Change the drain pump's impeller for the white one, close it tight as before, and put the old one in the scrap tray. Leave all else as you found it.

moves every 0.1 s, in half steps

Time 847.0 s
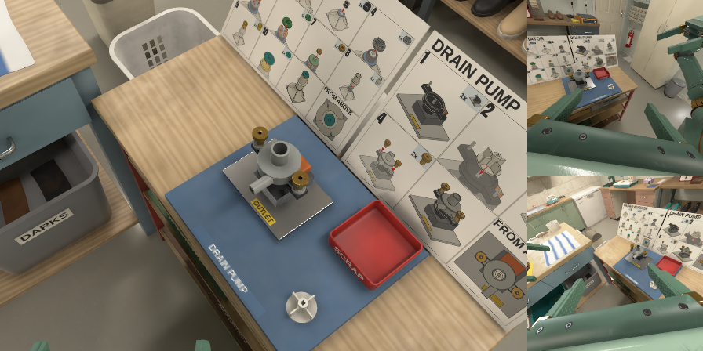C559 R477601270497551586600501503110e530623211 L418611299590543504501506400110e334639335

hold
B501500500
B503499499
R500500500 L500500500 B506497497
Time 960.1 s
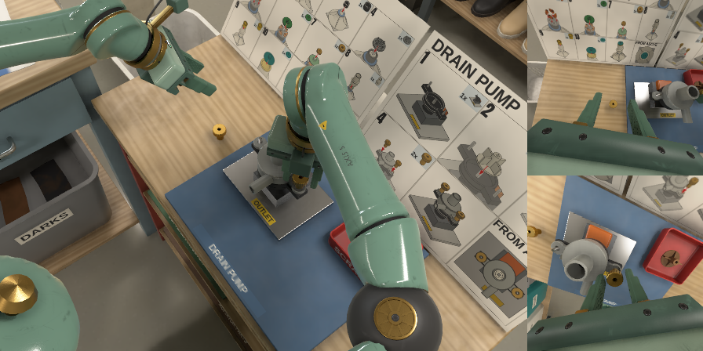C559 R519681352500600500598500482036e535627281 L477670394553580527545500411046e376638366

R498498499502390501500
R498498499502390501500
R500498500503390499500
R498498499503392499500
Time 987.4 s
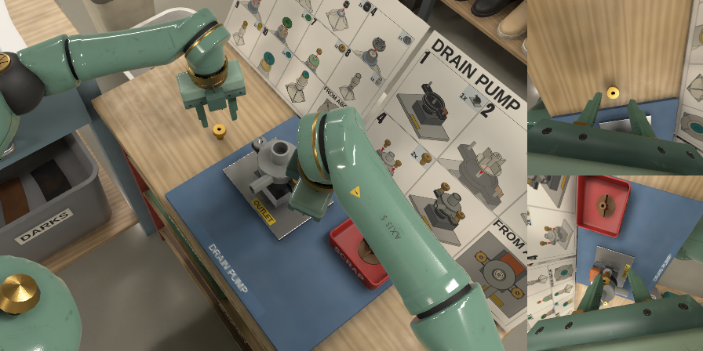C559 R523670338501597522467521408043e554629264 L481698392504600501595496532046e408643368

R508492466513422480500 L496518498495470511500
R509492465514422478500 L496508498498484505500
R507492464514422478503 L499502497
R506492466514424473500
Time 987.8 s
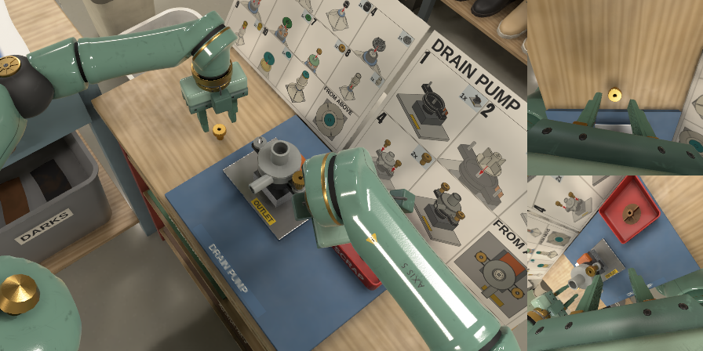C559 R524669331500594533527532409046e561629253 L480700392500600500591500542046e411644367

R508492466515426472500
R508492466514426469500
R509492465515426467500
R508492466513426464500
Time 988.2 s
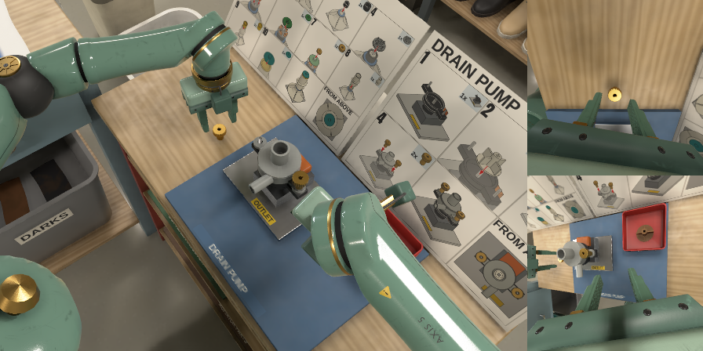C559 R526667324501590544577527443046e566628242 L480700392500600500591500541046e411644367

R508492466513428464504
R507492468513432464500
R507492470513438464500
R504494476510454472500
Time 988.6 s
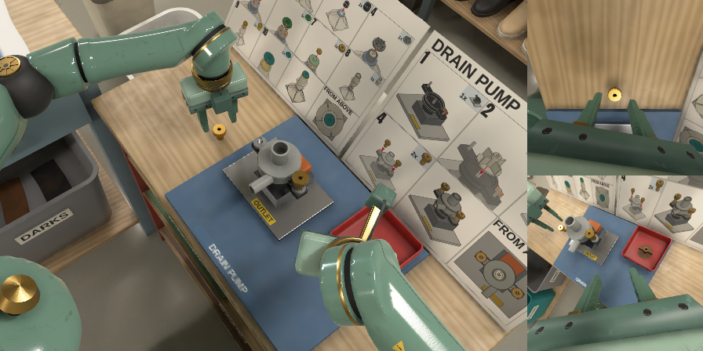C559 R528666317501585553599506489050e569628231 L480700392500600500591500541046e411644367

R503496484506470481500
R501498492502484490500
hold
hold
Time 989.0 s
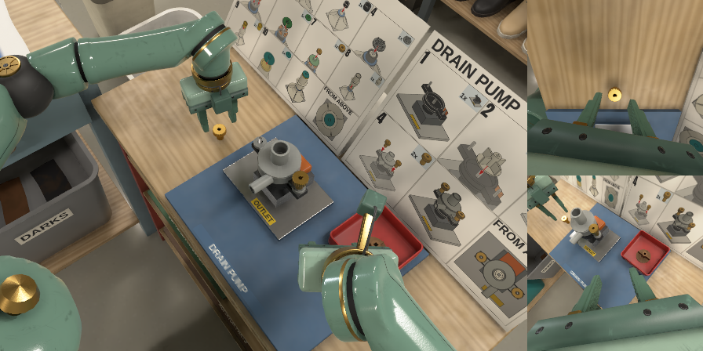C559 R528665316501584555600500499050e569628227 L480700392500600500591500541046e411644367

L498514499500500500493
L497530501500500500492
L497534501
L498526499
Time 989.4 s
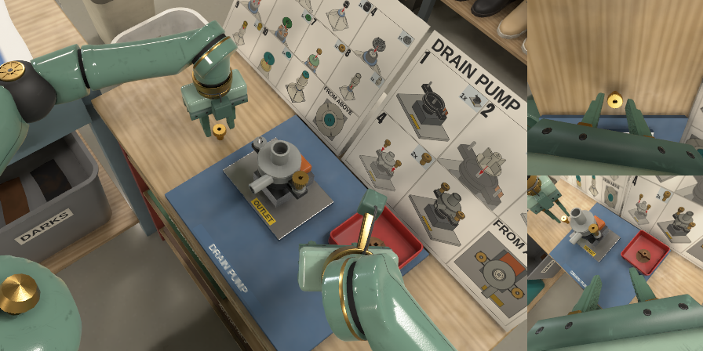C559 R528666316500584554600500499050e569628227 L480706392500600500591500541038e411647367

L499514497
hold
hold
L500500500500500500462
